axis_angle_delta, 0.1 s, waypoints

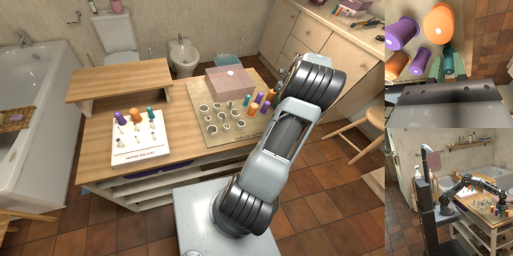R 459 -372 68, 0 0 -100, 3 -100 0, 21. Base. Camera 11 151 620, 56 -12 -82, -20 -98 0

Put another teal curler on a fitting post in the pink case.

position: 0.0 0.2 2.4; gripper: 0.0
base: 0.0 0.0 0.0
